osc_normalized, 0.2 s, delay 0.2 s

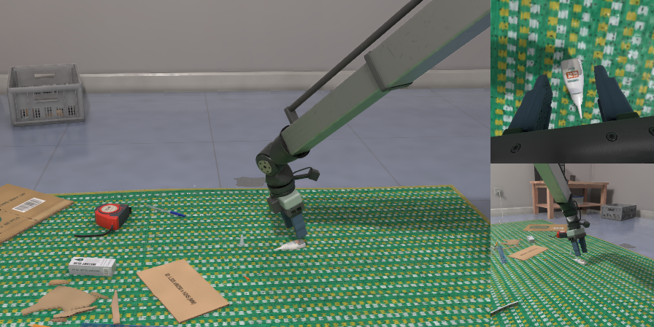R 786 334 67, 9 -33 -94, -96 -27 0, 50. Camera -558 672 806, 92 -14 -38, -14 -99 2

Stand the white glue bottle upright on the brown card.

[0.000, -0.003, 0.003, 0.000, 0.000, 0.000, -0.06]
